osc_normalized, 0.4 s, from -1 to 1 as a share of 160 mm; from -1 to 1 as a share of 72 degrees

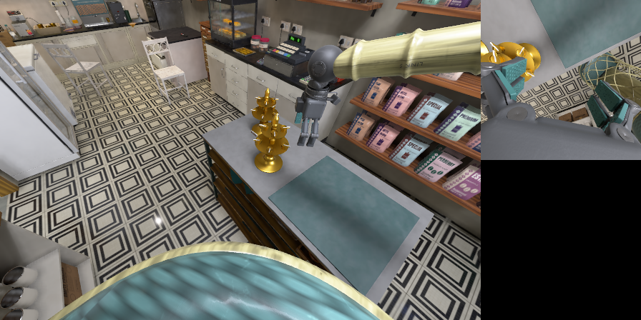R 670 18 1231, 0 0 -100, -96 -27 0, 112. Base. Camera 123 30 1643, 62 26 -74, 39 -92 0

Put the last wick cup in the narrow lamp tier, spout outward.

done
